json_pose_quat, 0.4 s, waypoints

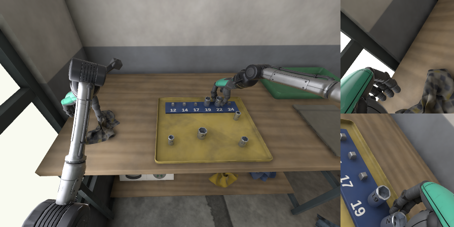R 667 -227 38, 2 0 -100, 85 52 2, 26, tips 15 24 125, 23 65 126, 6 65 126, -10 43 56, -22 42 51. L 507 265 114, 0 1 -100, -50 -87 -1, 60, tips 15 -9 124, 21 -84 126, 4 -85 125, -12 -85 122, -28 -87 109. Base. Head -1 39. Camera 128 -1 488, 71 -1 -70, -1 -100 0
{"right": {"position": [0.667, -0.227, 0.038], "rotation": [0.009, 0.491, 0.871, 0.006], "gripper": 0.026, "thumb": [0.015, 0.024, 0.125], "index": [0.023, 0.065, 0.126], "middle": [0.006, 0.065, 0.126], "ring": [-0.010, 0.043, 0.056], "little": [-0.022, 0.042, 0.051]}, "left": {"position": [0.507, 0.265, 0.114], "rotation": [0.003, -0.966, 0.260, 0.002], "gripper": 0.060, "thumb": [0.015, -0.009, 0.124], "index": [0.021, -0.084, 0.126], "middle": [0.004, -0.085, 0.125], "ring": [-0.012, -0.085, 0.122], "little": [-0.028, -0.087, 0.109]}, "base": [0.000, 0.000, 0.000], "head": [-0.011, 0.681]}

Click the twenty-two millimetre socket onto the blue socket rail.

{"right": {"position": [0.668, -0.228, 0.039], "gripper": 0.044, "thumb": [0.015, 0.013, 0.124], "index": [0.023, 0.077, 0.126], "middle": [0.006, 0.077, 0.125], "ring": [-0.010, 0.042, 0.058], "little": [-0.022, 0.042, 0.054]}, "left": {"position": [0.507, 0.264, 0.114], "index": [0.021, -0.085, 0.125], "middle": [0.004, -0.084, 0.126], "ring": [-0.012, -0.085, 0.121]}, "head": [-0.012, 0.678]}
